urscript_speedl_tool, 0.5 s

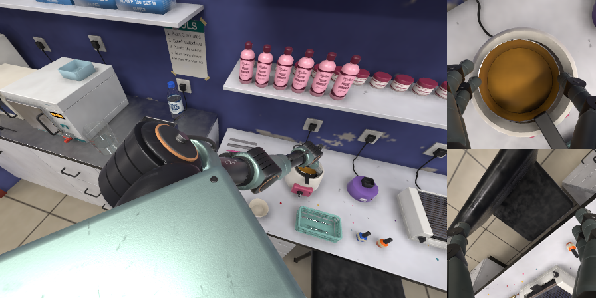R 544 643 -66, 0 100 0, -46 0 89, 126, tips 0 -75 146, 12 74 147, -12 74 147. L 412 764 546, 38 85 37, 62 6 -78, 101, tips 0 55 147, 12 -65 147, -12 -60 148. Camera 1676, 0 76 65, 100 0 0

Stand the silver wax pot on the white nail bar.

speedl(in_tool([0.000, 0.000, 0.000, 0.00, 0.00, 0.00]), a=5) # right
rq_move(0) # right
set_thumb([0.000, 0.000, 0.000]) # right
set_index([0.000, 0.000, 0.000]) # right
set_middle([0.000, 0.000, 0.000]) # right
speedl(in_tool([0.028, -0.004, -0.046, 0.00, 0.00, 0.00]), a=5) # left
rq_move(81) # left
set_thumb([0.000, 0.000, 0.000]) # left
set_index([0.000, 0.000, 0.000]) # left
set_middle([0.000, 0.000, 0.000]) # left
